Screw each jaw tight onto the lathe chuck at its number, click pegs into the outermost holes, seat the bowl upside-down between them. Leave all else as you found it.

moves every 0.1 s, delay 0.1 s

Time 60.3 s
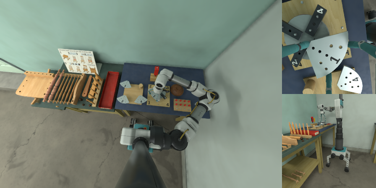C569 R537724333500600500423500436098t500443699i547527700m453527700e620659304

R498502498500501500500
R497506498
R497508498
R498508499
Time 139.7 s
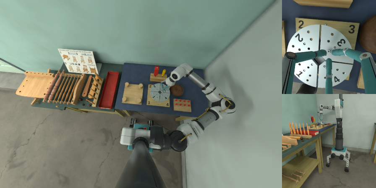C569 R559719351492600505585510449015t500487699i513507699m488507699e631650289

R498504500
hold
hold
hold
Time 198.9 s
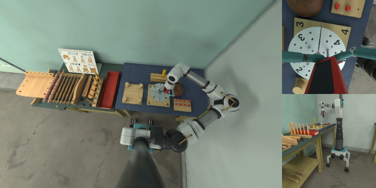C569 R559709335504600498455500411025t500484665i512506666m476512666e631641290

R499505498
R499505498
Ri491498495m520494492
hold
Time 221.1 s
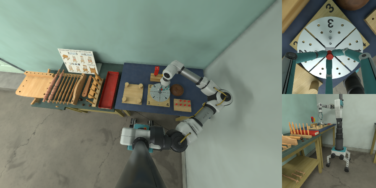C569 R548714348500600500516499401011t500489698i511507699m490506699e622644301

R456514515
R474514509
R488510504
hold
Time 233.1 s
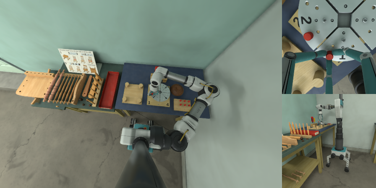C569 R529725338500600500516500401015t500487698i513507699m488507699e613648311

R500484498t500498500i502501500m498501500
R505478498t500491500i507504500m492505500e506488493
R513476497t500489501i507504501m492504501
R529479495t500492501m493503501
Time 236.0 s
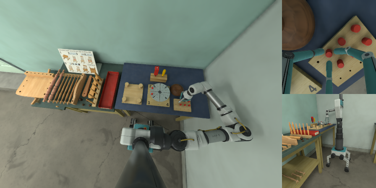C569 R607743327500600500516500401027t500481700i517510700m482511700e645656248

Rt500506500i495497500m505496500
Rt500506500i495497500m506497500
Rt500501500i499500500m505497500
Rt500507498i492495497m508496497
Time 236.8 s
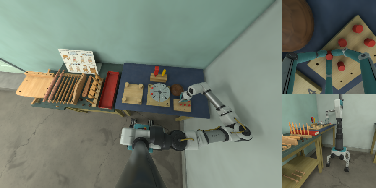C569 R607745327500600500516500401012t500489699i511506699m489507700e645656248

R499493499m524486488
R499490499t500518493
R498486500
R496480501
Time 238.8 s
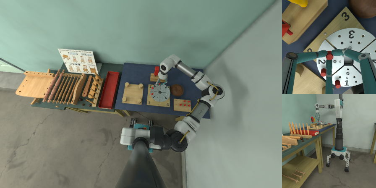C569 R547717363500600499516499401012t500489699i511506699m489507699e615645308

hold
hold
hold
hold
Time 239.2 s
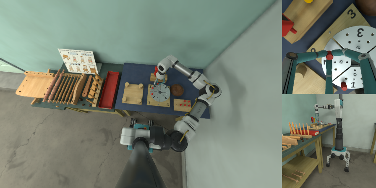C569 R544720365500600500516500401012t500489699i511507699m489507699e613646310

R499501500498500500500
R499504501497500500500
R499506501496500500500
R498506500
R499506499
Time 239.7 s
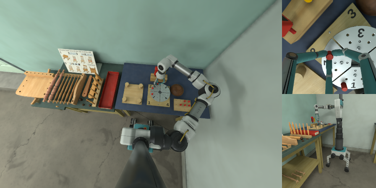C569 R544721365500600497516497401012t500489699i511507699m489507699e613647311

R499507499
R499508499t500517494m525486488
R499509499t500518493i473484487m527485487
R499511499t500521492i469482485m530483485
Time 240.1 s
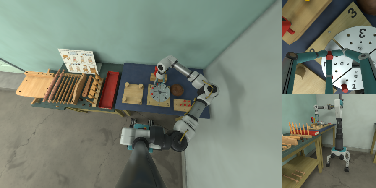C569 R544723366500600496516496401011t500490699i511507699m489507699e612648312

R499512499t500523490i466481482m532481482
Rt500525490i465480481m534480482
R499508499t500524490
Ri465481482
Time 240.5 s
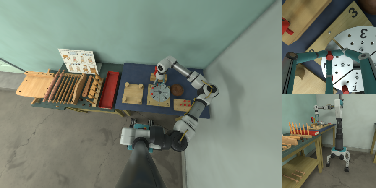C569 R544725366500600496516496401011t500490698i511507699m489507699e612649312

hold
Rt500526489i466480483m533480483
hold
R499506499t500513495i482490493m517490493
R499503499t500499500i499500500m500500501
R499501499t500499500i501500500m499500500
R499499499t500498500i501500500m499500500
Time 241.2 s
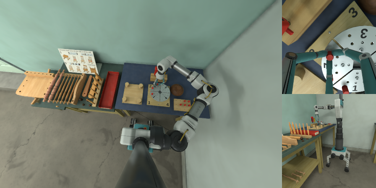C569 R544725366500600496516496401014t500489698i512508699m488508700e612649312

R499493498t500498500i501501500m499501499
R499486498t500498500i502501500m499501500
R503481495t500491501i507504500m493504500
R510478490t500489501i508504500m492504500
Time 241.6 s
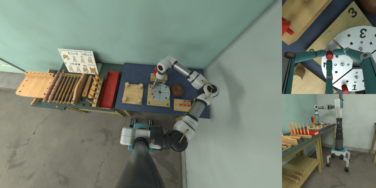C569 R544723365500600496516496401019t500486698i514509699m486509699e612648311

R523481479
R539486467501500500500t500496500
R553493456
R563500448501500500500e553503435
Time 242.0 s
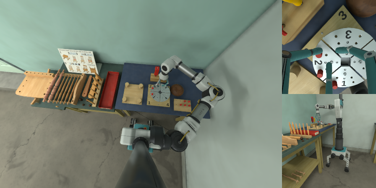C569 R552718359500600497516497401037t500475699i522512699m478513699e618646306

R567506444501500500500e552505426
R568511443
R568514443501500500500
R568518443
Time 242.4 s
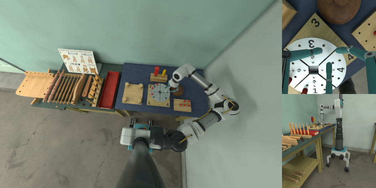C569 R573720343499600498516498401037t500475699i522512700m478513699e634647284

R567523444501500499500
R565528445
R558532450
R549535457
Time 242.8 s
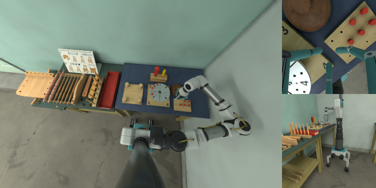C569 R594728326500600500515500401037t500475699i522512700m478513699e644652257

R535534469
R522529481
R510520490
hold
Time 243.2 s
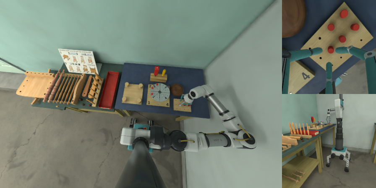C569 R605738317500600499516500401037t500475699i522512700m478513699e646655240

R500504498
R499500499501500500500
hold
hold
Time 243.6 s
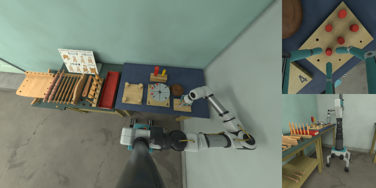C569 R606740316500600500516500401037t500475699i522512700m478513699e646655238

R499505499t500502500i497499500m502499500
R499512500t500504500i496498500m504498500
R499515500t500504500i496498500
R499513500t500504500i496497500m504498500
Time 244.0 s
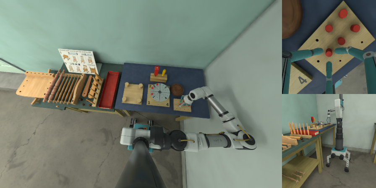C569 R606742316500600500516500401031t500478699i519511699m481511699e646655238

R499508499t500504500i496497500m503498500
Rt500504500i496497500m503498500
Rt500504500i496498500m503498500
Rt500504500i496498500m503498500
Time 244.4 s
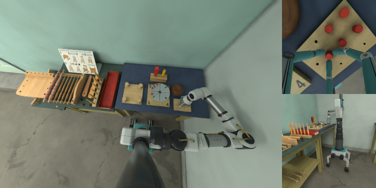C569 R606745316500600500516500401021t500483699i514508699m485509699e646656239

Rt500504500i496498500m503498500
Rt500504500i496498500m504498500
Rt500503499i494497498m505497498
Rt500513495i482489492m517490493
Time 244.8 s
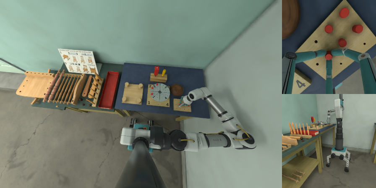C569 R606745316500600500516500401015t500486700i511507700m487508700e646656238

Rt500523490i470483484m529483485
Rt500526489i467481482m532481483
R498496500m532481483
R498494500t500524490
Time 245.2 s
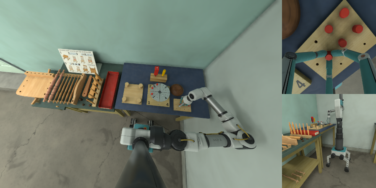C569 R606745316500600500516500401011t500489698i509506699m489507699e646656238

R498490500m532480483
R498486499
R495481499
R490476500
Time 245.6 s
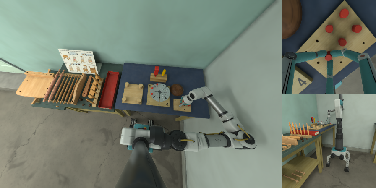C569 R606743316500600500516500401003t500491697i503501696m494509698e646656238

R478470502t500522491i478488488m522481487
R464465505
R457468505t500498503i505504506m494496504
R467478504m495496504
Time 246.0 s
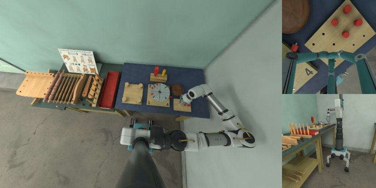C569 R599734318500600500516501401000t500492697i499499694m500507696e646655241

Rt500501502i503503504m496495503
Rt500505500m503494500
Rt500506500
R499499499t500506500
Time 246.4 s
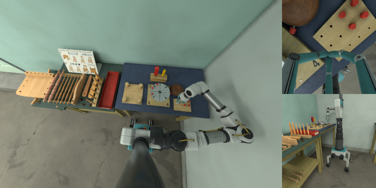C569 R593730318500600500516500401000t500492700i504502700m494503701e646654247

Rt500508497i490494496m511494495
Rt500506497i492495497m509495496
R500499501500503500500t500502498i496497498m505497497
R500499504500506500500t500494499i505502499m496503499
R501499509500514499500t500488500i512507500m490507500
R502499515500522499500t500488500i512507500m489507500
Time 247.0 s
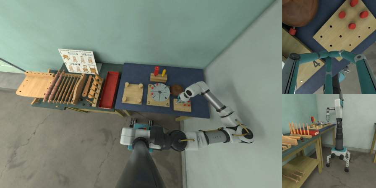C569 R593730319500600500513500401000t500492699i505503699m494503700e646654247

R502499522500532499500
R502500528501541499500i503502500
R500500533501547499500
R497501535501550499500
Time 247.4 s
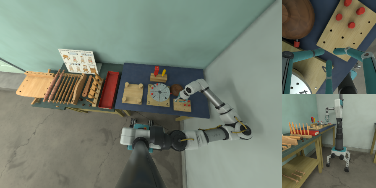C569 R594730325501600500484500401026t500480699i517510699m483510700e645654252

R494502537501551499500
R491503537502552499500e491499535
R488504537502552498500
R486506537502551498500
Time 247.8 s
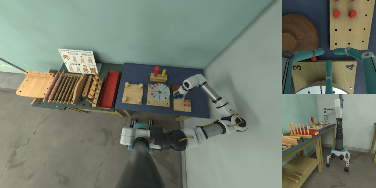C569 R593731336501600500435501424026t500480699i517510699m483510700e643655263

R485508533502546499500
R485511529502540499500
R488513520502528499500
R490513511501517500500
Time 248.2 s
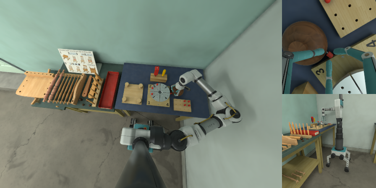C569 R590734347503600500406503466026t500480699i517510699m483510700e639655274

R494511504
hold
hold
hold
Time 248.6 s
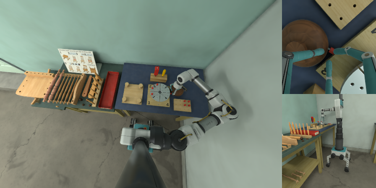C569 R588738350503600500402503481026t500480699i517510699m483510700e637657278

hold
Rt500510499
Rt500517494
Rt500517494
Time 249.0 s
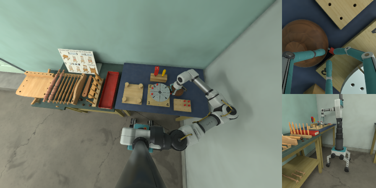C569 R588738350503600501402503481022t500486699i517510699m483510700e637657278

Rt500517493
Rt500516492
Rt500516492
Rt500515491
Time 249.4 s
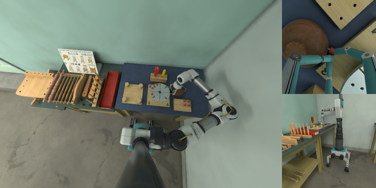C569 R587738350503600501402503481020t500510688i517510699m483510700e637657278

Rt500515490
Rt500514490
Rt500514489
Rt500513489
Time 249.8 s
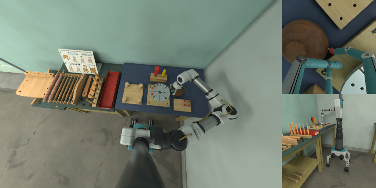C569 R587738350503600501402503481033t500530675i517510699m483510700e637657278

Rt500512488
Rt500511489
Rt500510491
R498501500500501500500t500505495
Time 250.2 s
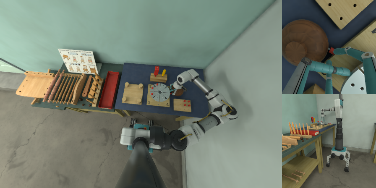C569 R588738350503600501402503481043t500544662i517510699m483510700e637657278

R498507500500501502500t500505494
R497513500499501503500t500506493
R497519499t500505494
R496522499t500505495
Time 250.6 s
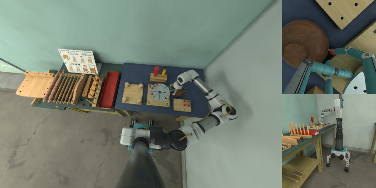C569 R587741350501600500402501482046t500549657i517510699m483510700e637658278

R497521499t500504497
R499518499t500503499
R499515499t500501501
R499510499501500500500
